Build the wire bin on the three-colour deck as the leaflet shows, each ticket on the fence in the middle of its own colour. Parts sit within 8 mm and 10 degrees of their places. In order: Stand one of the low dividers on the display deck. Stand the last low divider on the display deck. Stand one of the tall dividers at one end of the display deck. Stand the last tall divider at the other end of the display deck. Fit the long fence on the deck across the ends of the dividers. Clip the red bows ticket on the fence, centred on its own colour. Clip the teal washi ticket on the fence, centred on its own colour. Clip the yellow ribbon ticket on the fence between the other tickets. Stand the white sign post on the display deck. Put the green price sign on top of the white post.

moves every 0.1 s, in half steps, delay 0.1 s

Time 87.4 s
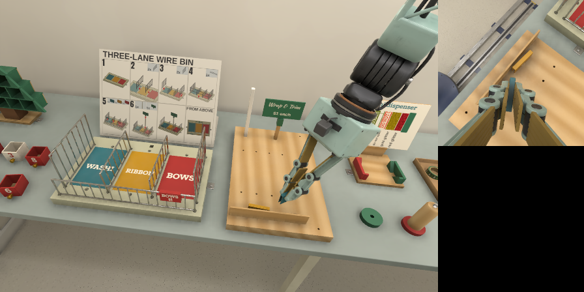C543 R549629350468593484458501591008e595438332

R398486479501512506500
R398486479499512506500
R398486479498512504500
R398488479498512504500
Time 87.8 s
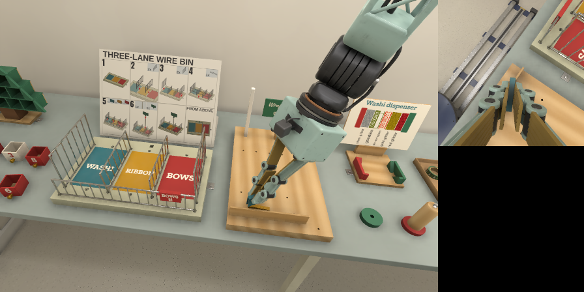C543 R527626344467593488466500594008e582437322

R398486479500512504500
R398486483500512504500
R396486487500512504500
R395486493500512504500
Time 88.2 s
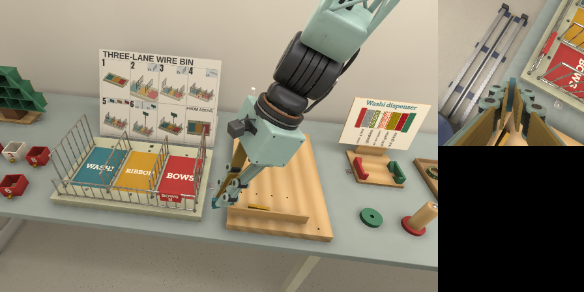C543 R505624340466594491474500597008e571437313

R395484497500512504500
R394486503501510506500
R394486509501510506500
R395484513500512504500
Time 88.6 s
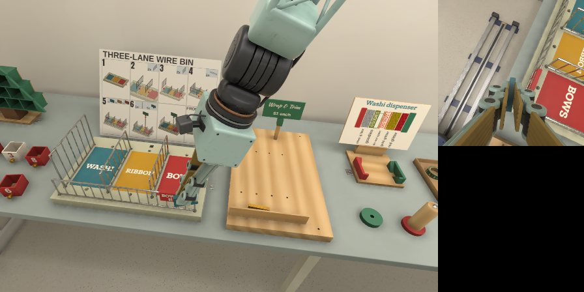C543 R482621339465593494482500598008e561440307

R395484517500512504500
R396486523500512504500
R396486527500512504500
R396486529500512504500
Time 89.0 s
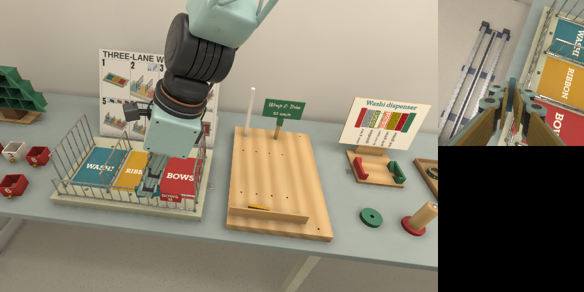C543 R460618342465594496491501600008e551445305

R396486529503512506500
R398488529503512506500
R398488529503512506500
R398490531503512506500
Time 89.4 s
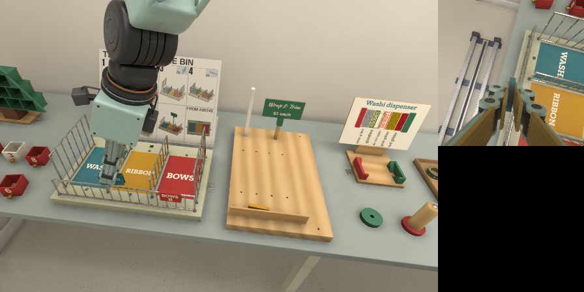C543 R438615348465594500500500600008e541452305

R400496529500512504500
R402506528502512504500
R420526525503510506500
R441540517503506506500
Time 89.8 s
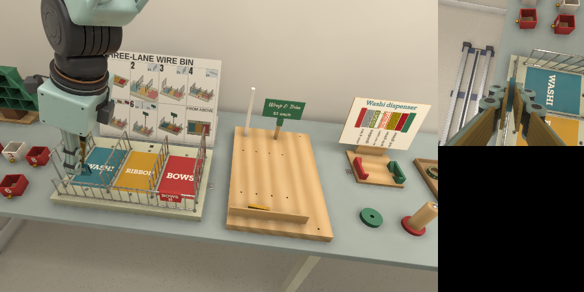C543 R417615354465594502508500600008e530463306

R469542509503504506500
R490534503
R502518502
hold
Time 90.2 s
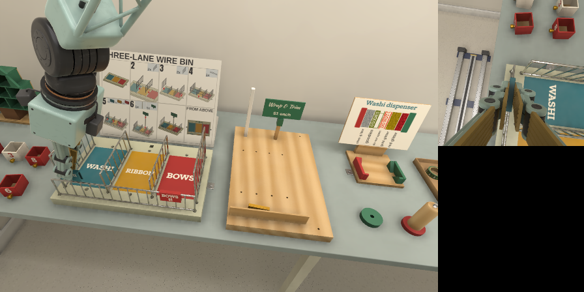C543 R411622355463593504511500599008e523471307

hold
hold
R500504502
R500506502
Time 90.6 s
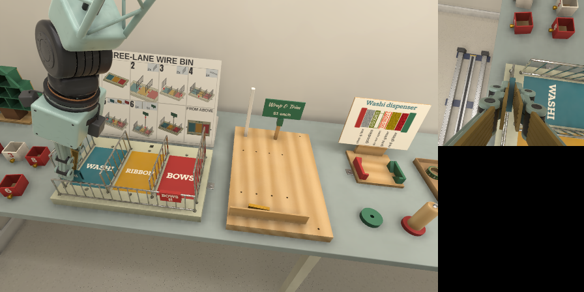C543 R411623356463593504511500599008e524471308

R500512502
R500518500
R500524500
R500528500
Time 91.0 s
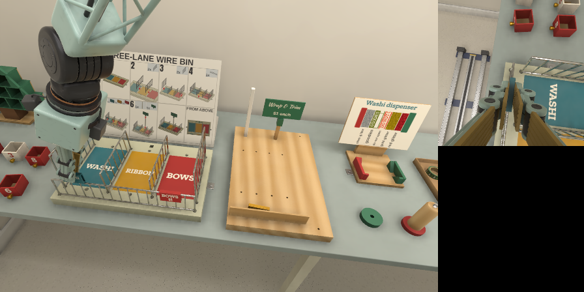C543 R411626356463593504511500599008e523472308

R500532500
R500540500
R500546500
R500548500
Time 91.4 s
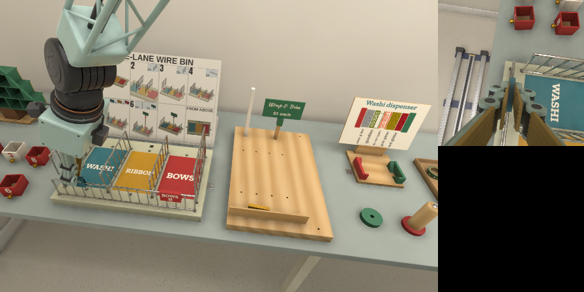C543 R411630356462593504511500599008e521474309

R502540500
R502532500
R502532500
R502530500
